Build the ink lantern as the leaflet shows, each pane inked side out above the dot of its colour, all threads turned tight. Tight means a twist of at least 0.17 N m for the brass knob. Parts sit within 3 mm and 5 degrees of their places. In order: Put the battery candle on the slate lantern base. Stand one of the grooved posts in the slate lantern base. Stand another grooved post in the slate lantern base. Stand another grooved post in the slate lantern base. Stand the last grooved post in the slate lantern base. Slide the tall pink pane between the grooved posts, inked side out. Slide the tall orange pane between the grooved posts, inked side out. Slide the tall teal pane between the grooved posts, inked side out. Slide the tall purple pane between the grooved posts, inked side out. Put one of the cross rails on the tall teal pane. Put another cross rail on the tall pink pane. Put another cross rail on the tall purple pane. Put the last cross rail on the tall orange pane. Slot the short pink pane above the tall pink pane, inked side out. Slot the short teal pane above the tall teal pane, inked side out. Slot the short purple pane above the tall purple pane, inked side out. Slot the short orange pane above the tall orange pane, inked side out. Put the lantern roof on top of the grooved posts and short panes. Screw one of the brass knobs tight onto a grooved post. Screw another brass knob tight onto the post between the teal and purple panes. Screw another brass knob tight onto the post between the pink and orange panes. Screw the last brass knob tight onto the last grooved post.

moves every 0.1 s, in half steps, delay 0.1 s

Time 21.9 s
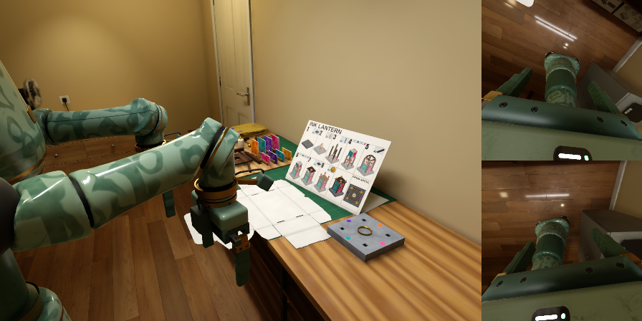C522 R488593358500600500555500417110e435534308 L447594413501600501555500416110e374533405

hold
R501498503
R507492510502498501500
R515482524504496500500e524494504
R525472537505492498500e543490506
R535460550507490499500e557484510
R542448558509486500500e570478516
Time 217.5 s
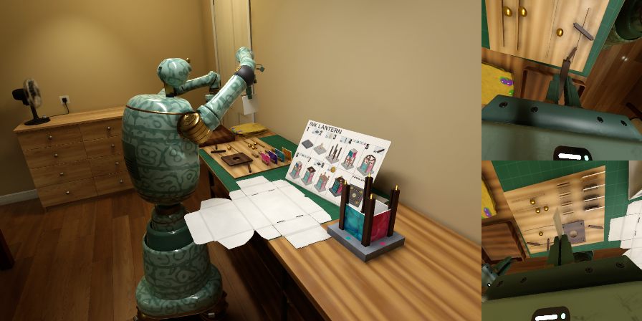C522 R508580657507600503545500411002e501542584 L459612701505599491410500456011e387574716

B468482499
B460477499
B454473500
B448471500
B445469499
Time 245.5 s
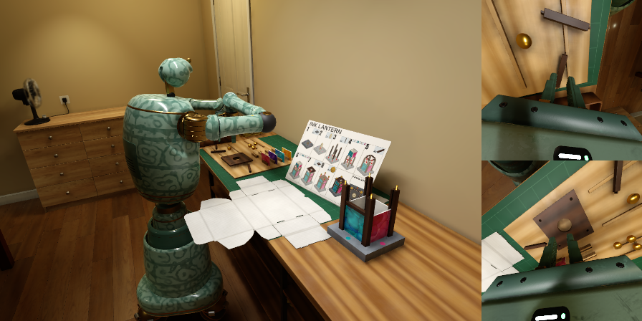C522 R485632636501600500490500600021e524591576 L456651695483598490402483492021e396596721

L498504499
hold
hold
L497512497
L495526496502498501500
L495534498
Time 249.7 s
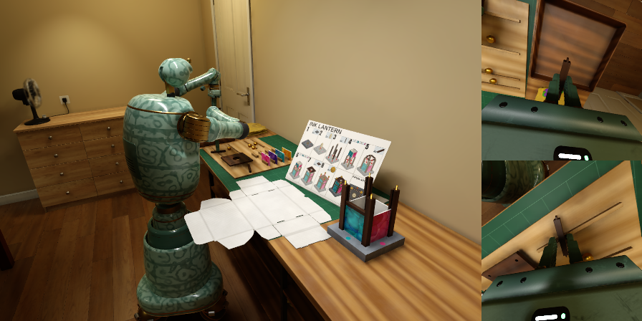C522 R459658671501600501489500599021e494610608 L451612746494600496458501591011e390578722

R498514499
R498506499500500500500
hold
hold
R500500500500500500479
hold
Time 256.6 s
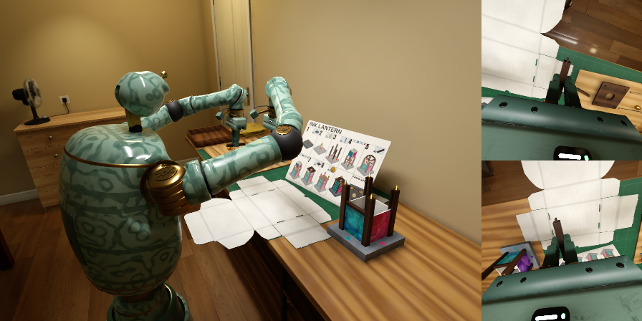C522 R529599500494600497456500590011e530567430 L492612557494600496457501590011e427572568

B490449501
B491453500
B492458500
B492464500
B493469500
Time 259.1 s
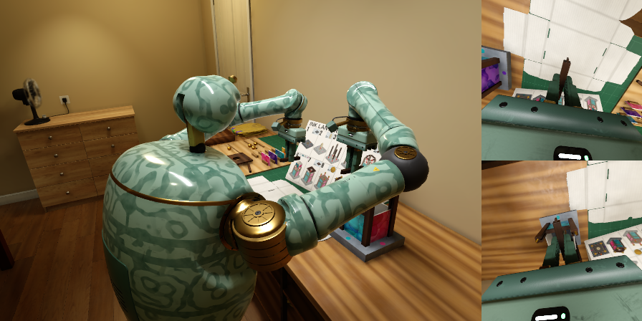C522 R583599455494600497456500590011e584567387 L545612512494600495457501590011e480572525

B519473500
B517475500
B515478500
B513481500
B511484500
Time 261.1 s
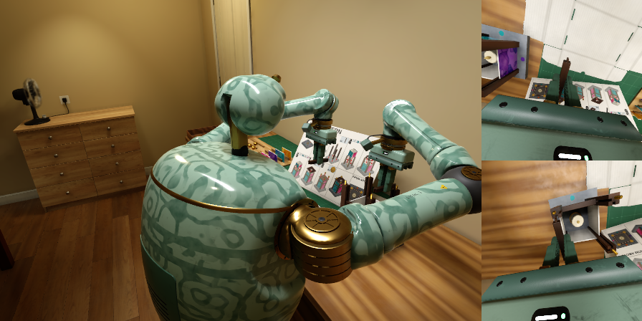C522 R600612447493600496456500590011e605576379 L565611505494600495457501590011e499572519

hold
hold
hold
R498500499
R499504497
R499508497
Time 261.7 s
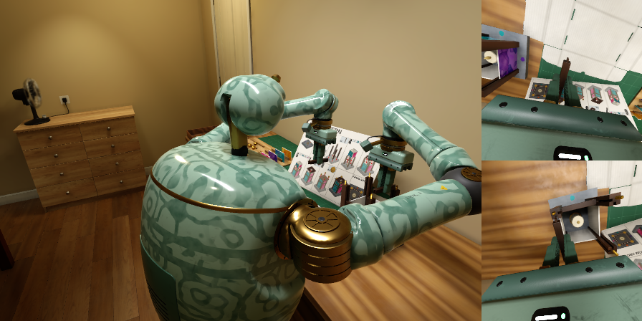C522 R600612447493600496456500590011e605576379 L565612505494600495457501590011e499572519

R500510500502502501500
R502508501
R504506502
R502506501
R500508500
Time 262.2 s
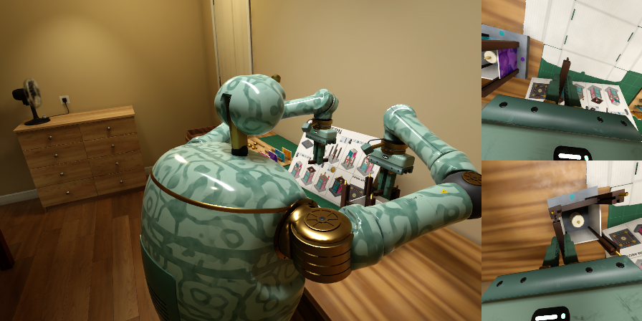C522 R601614448492600497457499590011e605578379 L565612505494600495457501590011e499572519

R498506499
hold
hold
hold
R499504497501500492500
R497512497504500486500
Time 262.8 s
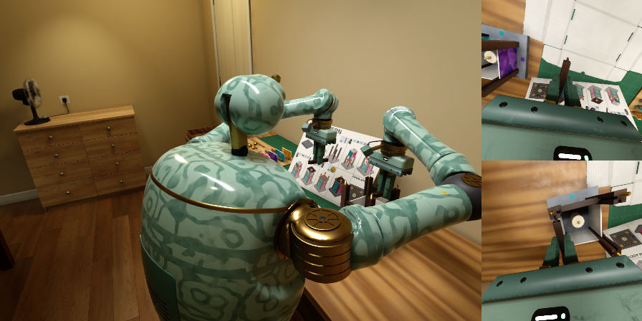C522 R601616448495600498457500590011e606579379 L565612505494600495457501590011e499572519

R497530497505498489500
R498548499
R498558499501500498500
R498554499
R498538499
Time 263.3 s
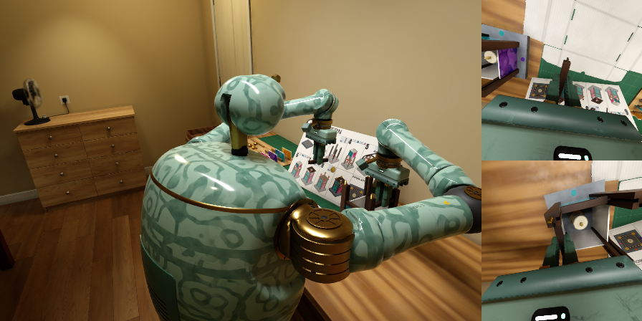C522 R600628447500600500457500590011e606588377 L566612505494600495457501590011e499572519

R498520499
hold
R500502500
hold
hold
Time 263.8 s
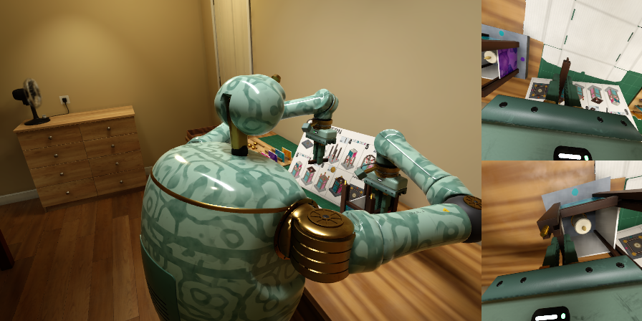C522 R601631447500600500457500590011e606590377 L565611505494600495457501590011e499572519

R498498499500500500513 L522496466
R499494497500500500515 L546492431
R501472494502504501500 L562490409
R502448486500510500500 L566490405
R501450468501526498500 L565492404
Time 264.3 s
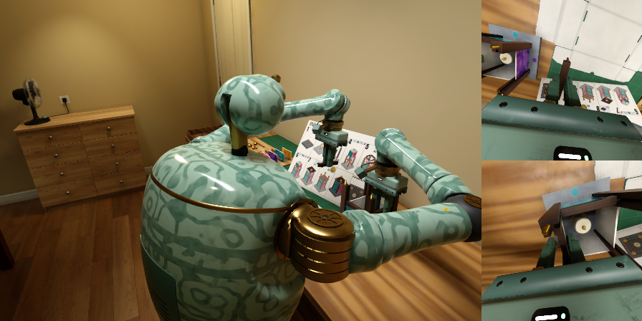C522 R601625446500600500460500591026e607586376 L577610488493600496457501590011e512570507

R505466445500544500500 L561492407
R511492422500562500500 L554498419
R513510407498576499500e509492406 L542504440
R512522400498582499500 L524510465
R512522400499584502500 L509510484
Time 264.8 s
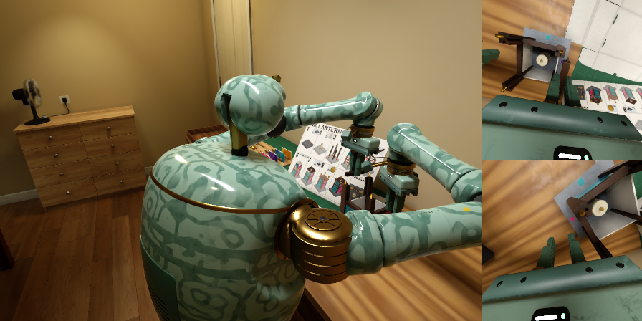C522 R603623428501600501509499600026e609581354 L589610470493600495457501590011e525570491

R512522400499584502500
R510522399497582501500 L498502499
R512522400498582499500
R512522400500582500500
R511522402500580500500
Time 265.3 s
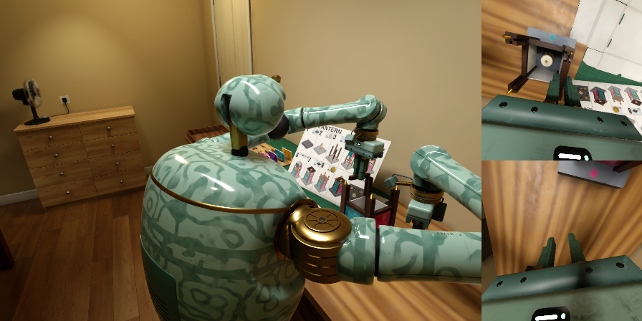C522 R606630402501600501575499566026e603581327 L590612469494600495457502590011e525570491

R509520412499572502500
R508514433497554501500
R505508459497534501500
R503504479498518499500
hold
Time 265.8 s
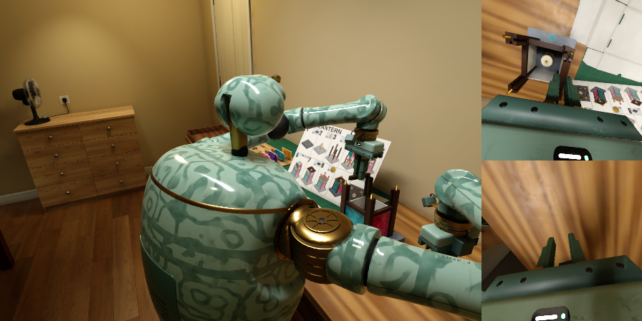C522 R608634384501600501598499520026e595583313 L590612469494600495457502590011e525570491

R498500499500500500500
R500498500
R500498500
hold
L497502501503502499500
L495506502
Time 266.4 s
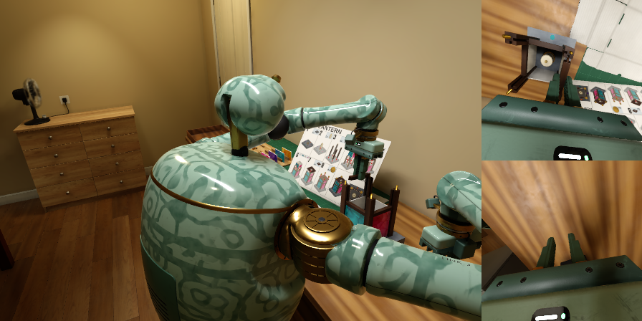C522 R608634384501600501598499520026e595583312 L590612469494600496457501590011e525570491

L495510502
L497510501
L502508501
L504504502
L502506501
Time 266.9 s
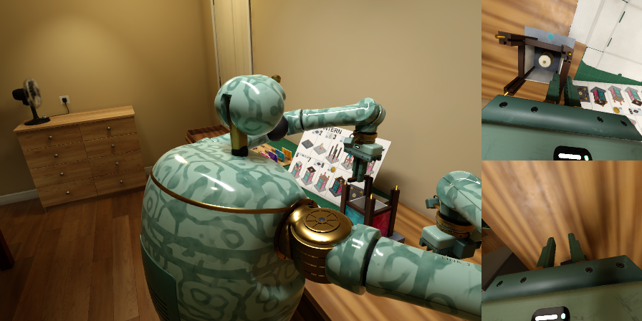C522 R608634384501600501598499520026e595583313 L590614470494600496458501591011e525572492

L500508500
L498506499
hold
hold
L498504499502500495500
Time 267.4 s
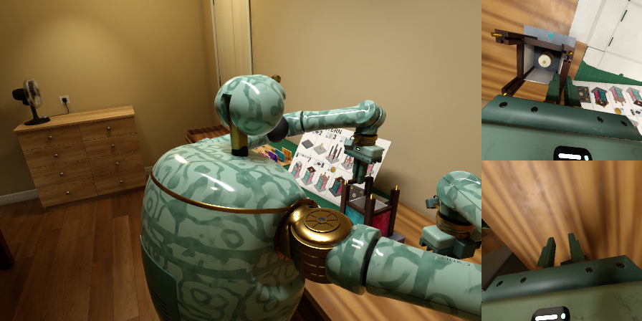C522 R608634384501600501598499520026e595583313 L590615470494600496458501591011e525573492

L496512498505500489500
L496532498504500491500
L499550497502500495500
L499558497
L498554499
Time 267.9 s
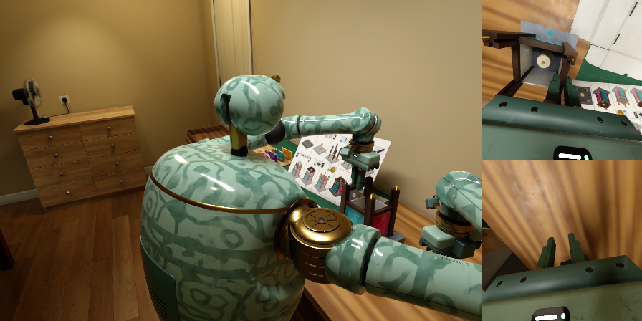C522 R608634384501600501598499520026e595583313 L590624470500600499458501591011e523579496

L498538499
L498518499
L498506499
hold
hold
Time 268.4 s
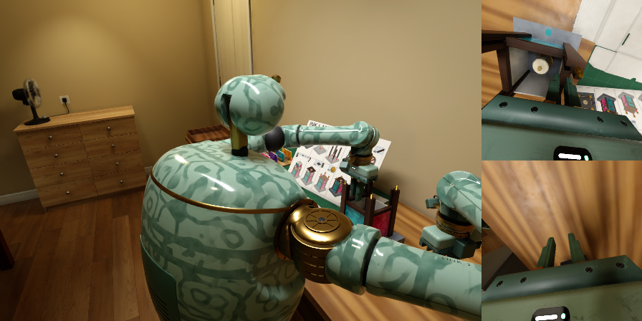C522 R608634384501600501598499520026e595583312 L590631470501600499458501591011e523583497

L500500500500500500513
hold
hold
hold
L498480499
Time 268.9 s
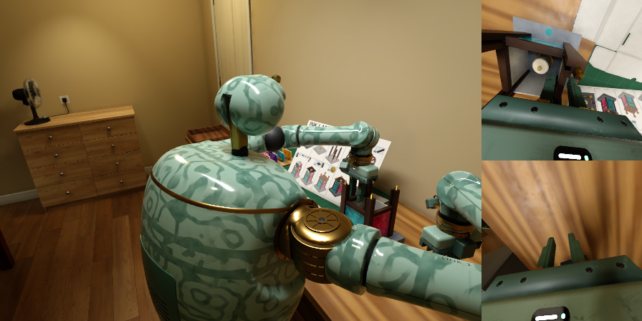C522 R608634384501600500598499520026e595583313 L590631470500600499458501591024e523583497

L498448499
L500414500
L500392500
L500382500500498500494
L500378500
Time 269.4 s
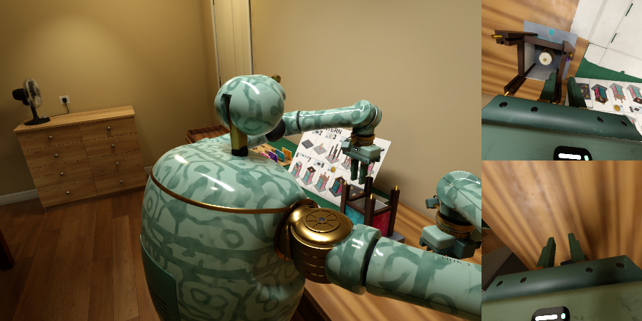C522 R608634384501600500598499520026e595583313 L590605470501600499457501590018e523569494

L498382499500498500500
L495394496500494500500
L484428491500480500500
L472478485502460501500
L461528480502440501500e469478535
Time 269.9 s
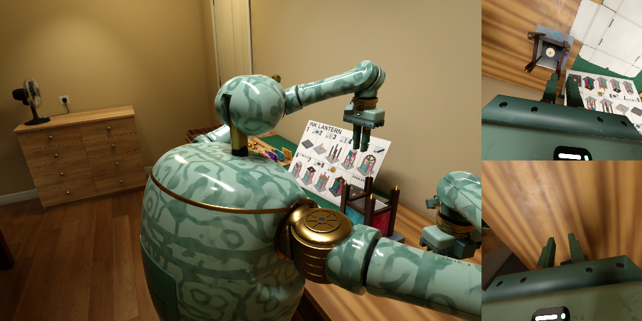C522 R608634384501600501598499520026e595583313 L587587468501600500443501582018e520554488

L451564476500426500500e465492550
L444584473500418500500e465498550
L441590470500416500500e468502543
L441590470500414500500e476498529
L443590470500414500500
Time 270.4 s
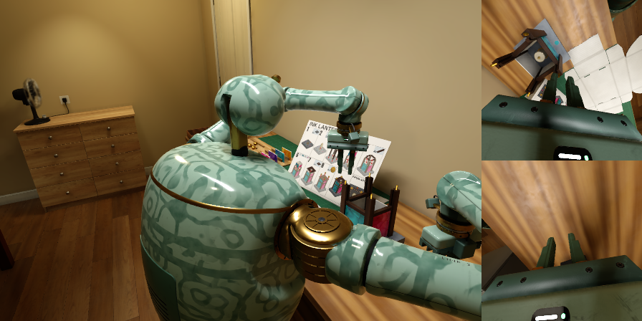C522 R608634384501600501598499520026e595583312 L572610460501600501401501515018e512552500

L443588470500416500500
L443588470500418500500
L450584474500426500500
L459578479500440500500
L472560485500460500500
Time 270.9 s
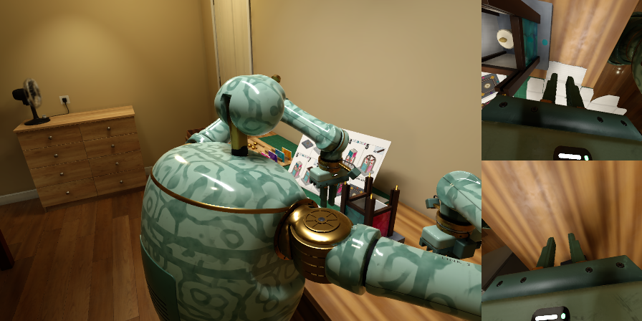C522 R608634384501600501598499520026e595583312 L560631453501600501410502456018e511552501

L486542492500480500500
L495522498500494500500
L498508499
hold
hold
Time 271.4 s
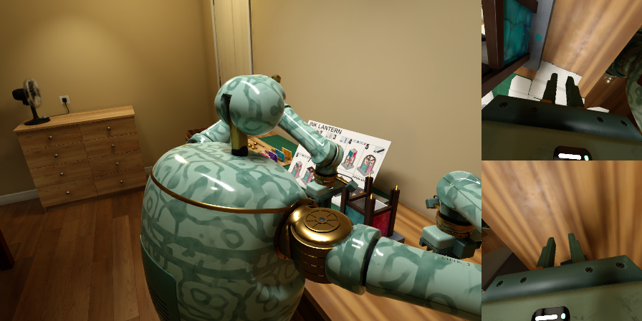C522 R608634384501600501598499520026e595583313 L559637452501600501415501448018e512554500

hold
B499502500
B495507500
B489515499
B484523498
B479531498
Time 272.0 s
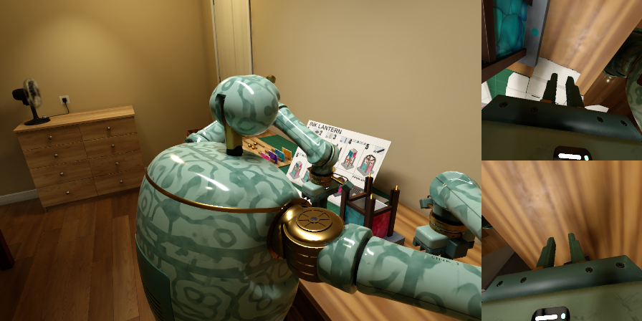C522 R602634386501600501598499520026e588583314 L552637454501600501415501448018e506554502

B475536498
B472541497
B469544497
B468546497
B468546497
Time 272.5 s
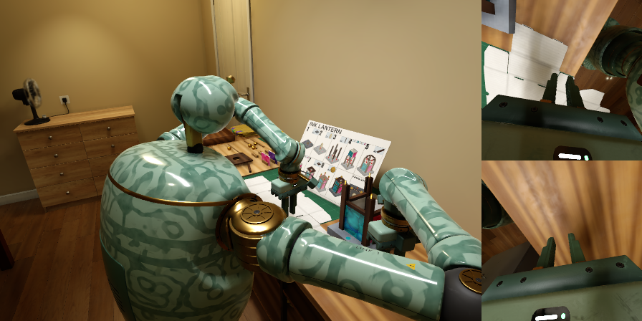C522 R576634393501600501598499519026e562583322 L527637462501600501414501449018e481554511

B470544498
B472541498
B475536498
B479530498
B484524498
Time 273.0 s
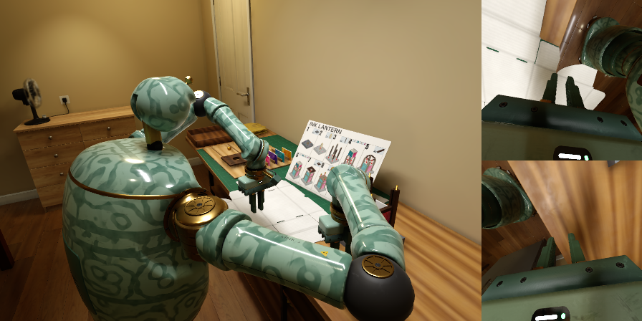C522 R553634400501600500598499518026e538583329 L504637469501600501414501450018e459554518

B490515499
B495507500
B499505500
B502510499
B503518499
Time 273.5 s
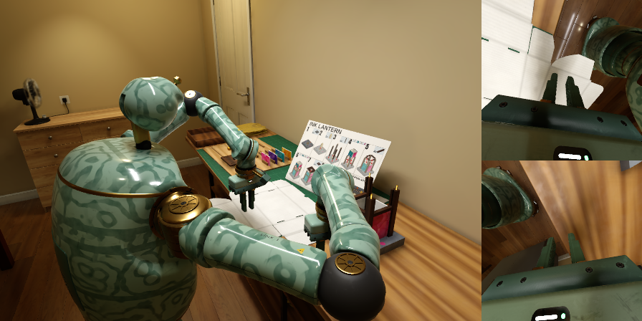C522 R547634403501600501598499518026e533583332 L499637473501600501413501450018e454554522

B504526499
B506534498
B507541497
B507547497
B508554497
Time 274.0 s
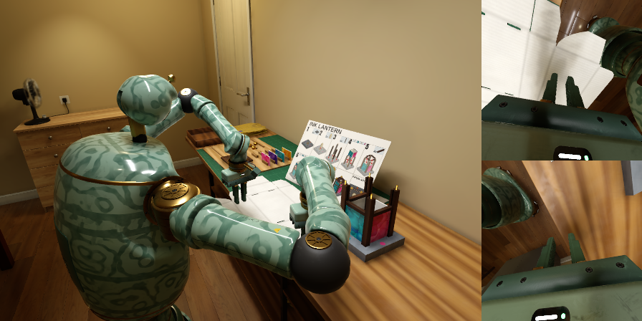C522 R537634422501600501599499517026e523583348 L490637492501600501413501451018e446554539

B510559497
B511564496
B511567496
B511569496
B511571496
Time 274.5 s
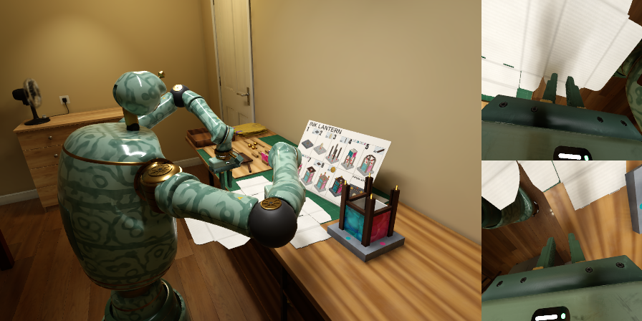C522 R522634452501600501599499516026e507583378 L475637522501600501412501452018e432554569

B511572496
B512572496
B511570496
B511568496
B510564496
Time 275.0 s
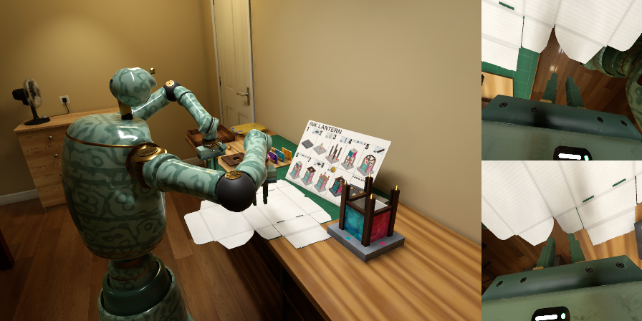C522 R505634484501600500599499514026e490583410 L460637555501600501412501453018e418554603

B510561496
B509555497
B508549497
B507544497
B506537498
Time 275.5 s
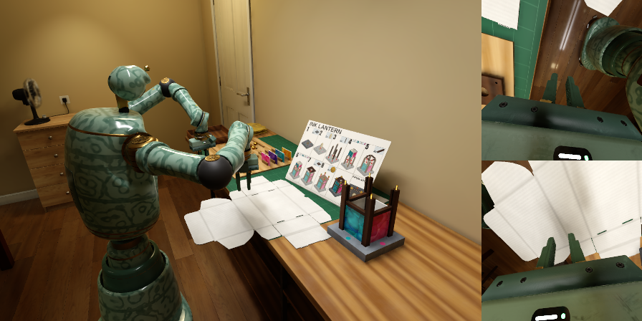C522 R495634506501600500599499513026e477583435 L450637577501600501411501454018e407554629

B504529499
B503521499
B502513499
hold
B502501500
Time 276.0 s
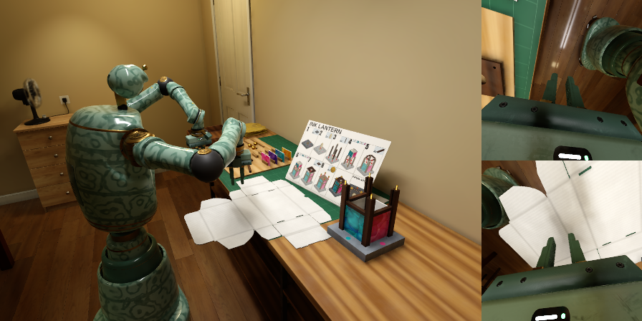C522 R491634515501600500599499513026e472583444 L446637586501600501411501454018e403554638

B504500500
B506501500
B509502500
B511503499
B513504499
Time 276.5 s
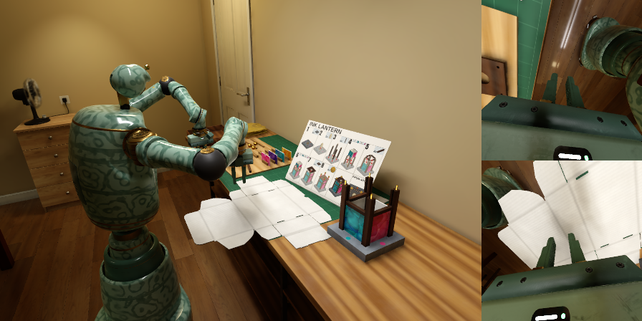C522 R493634517501600500599499513026e475583447 L449637589501600501411501454018e406554640

B516504499
B518504499
B520505499
B522506499
B523506498
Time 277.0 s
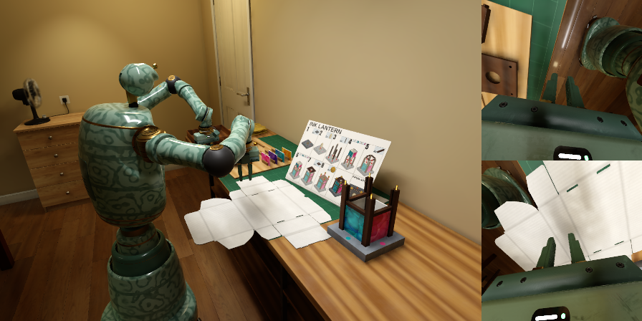C522 R501634525501600500599499512026e481583454 L457637597501600501411501455018e414554648

B524506498
B525507499
B526507499
B527507498
B527507498
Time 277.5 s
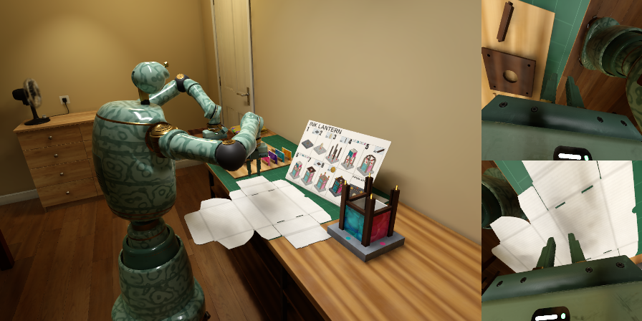C522 R511634534501600500599499511026e490583463 L467637607501600501411501455018e424554658

B527508499
B527507499
B527507498
B526507498
B525507499
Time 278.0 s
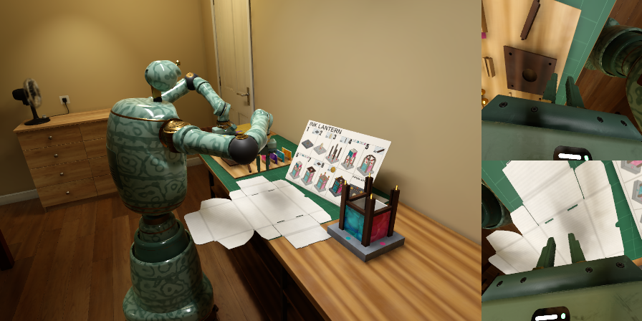C522 R520634543501600500599499511026e500583473 L476637616501600501410501456018e435554668

B524506499
B523506499
B521506499
B519505499
B517504499
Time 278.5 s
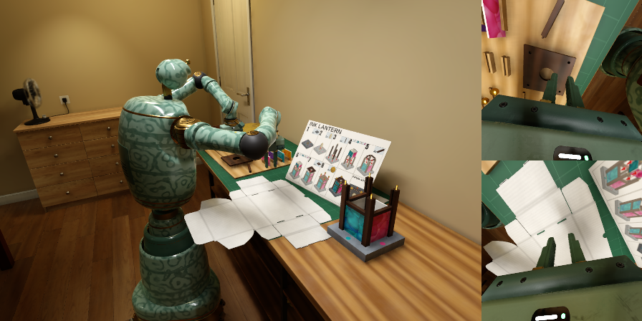C522 R528634552501600500599499511026e508583482 L485637625501600501410501456018e443554677

B514504499
B513504499
B510503499
B508502500
B505501500
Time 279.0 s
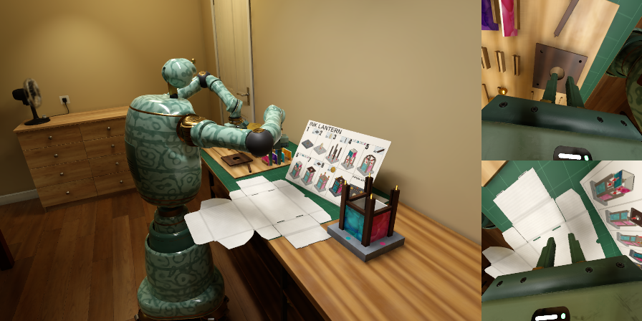C522 R532634556501600500599499510026e512583486 L489637629501600501410501456018e448554681

B503500500
hold
hold
L505500498
L538504493
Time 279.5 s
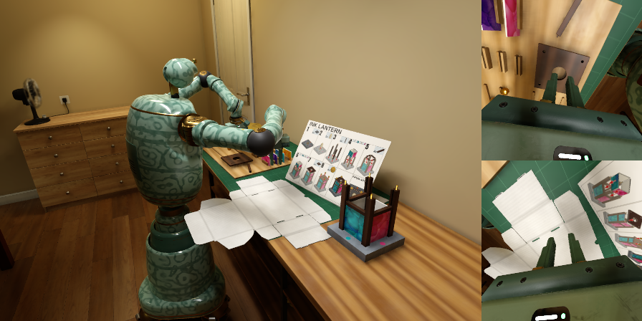C522 R533634557501600500599499510026e513583487 L491637629501600501410501456018e449554682

L576510488498502499500
L600516483
L607516480498502499500
L603514480499502497500
L595514483499504497500
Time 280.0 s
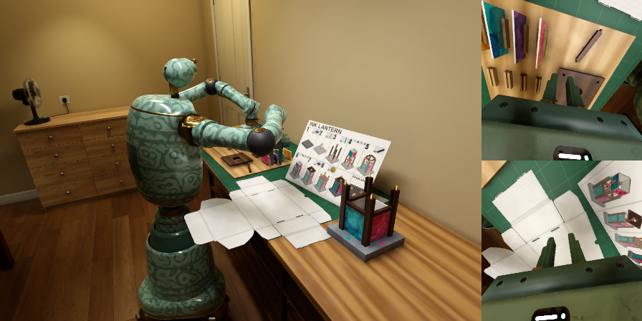C522 R533634557501600500599499510026e513583487 L515640625500600500409500458018e460566669

L572510486
L545506492
L522502495500500496500
L507500499
hold
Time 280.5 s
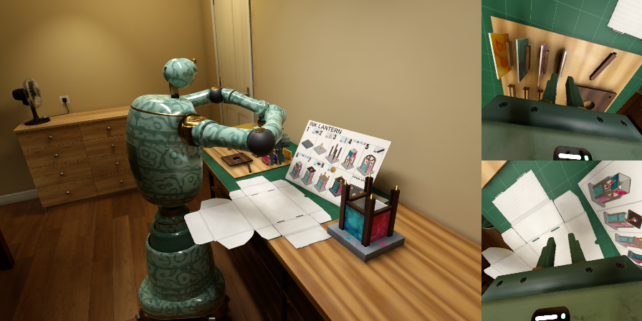C522 R533634557501600500599499510026e513583487 L526642623501600499409501459018e465573661

hold
L501514503
L502532505498500499500
L503540503
L501540503e503520497
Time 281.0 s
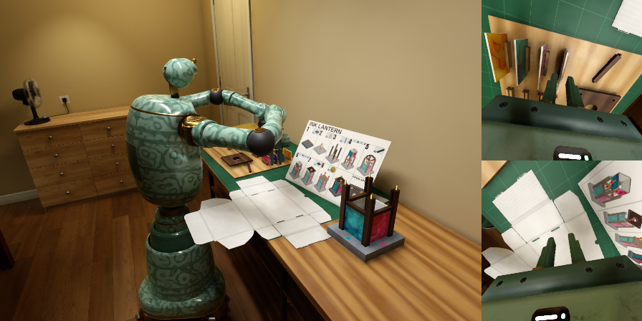C522 R533634557501600500599499510026e513583487 L527648624502600499409501459018e465576661

L498532499
L498518499501498498500
L500508500
hold
hold
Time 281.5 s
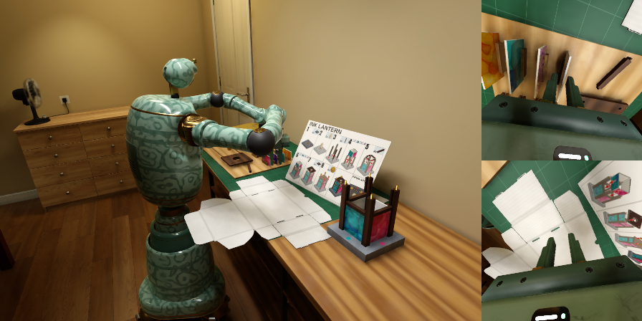C522 R533634557501600500599499510026e513583487 L527653624502600499409502458018e465578661

L498498499500500500482
hold
hold
L500500500
hold
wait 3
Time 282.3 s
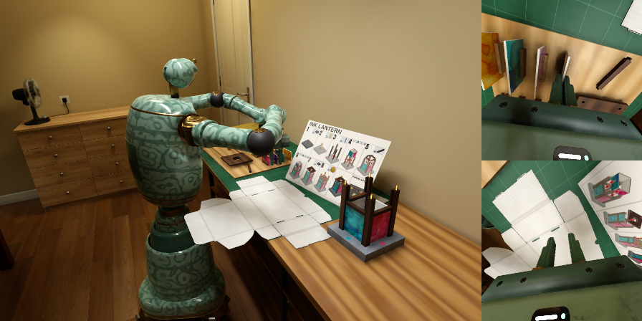C522 R533634557501600500599499510026e513583487 L527653624502600499409502458002e465579660

hold
hold
R481512533 L498466505501498498500
R462524566 L492434514501492498500
R448532587498502499500 L478422539500480500500
R446534592 L464428561497466501500
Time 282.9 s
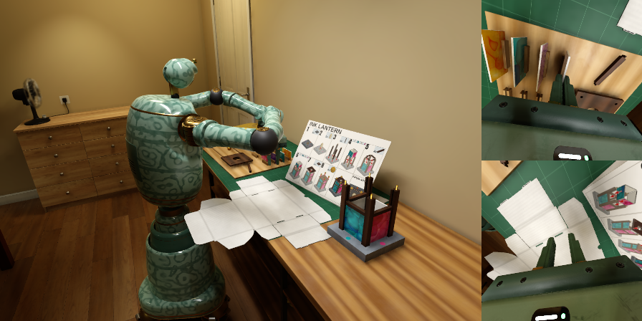C522 R527638568501600500600499510026e520583496 L525642628503600499412503452002e463571665

R443536595 L452436584498452499500e451426570
R442536597 L442444597500442500500
R443534595501502498500 L437448601500438500500
R445536594 L437450603500438500500
R449534591500502500500 L438448604500438500500
